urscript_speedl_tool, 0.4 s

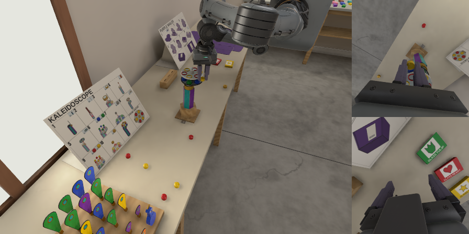R 179 685 1402, -11 98 15, 84 1 55, 94. L 117 512 837, 0 100 0, -100 0 -5, 20. Base. Camera 778, 0 67 74, 100 1 0

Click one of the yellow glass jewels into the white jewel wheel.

speedl(in_tool([0.000, 0.000, 0.000, 0.00, 0.00, 0.00]), a=5) # right
rq_move(0) # right
speedl(in_tool([-0.176, -0.001, -0.025, 0.01, 0.01, -0.14]), a=5) # left
rq_move(255) # left
set_base([0.000, 0.000, 0.000])
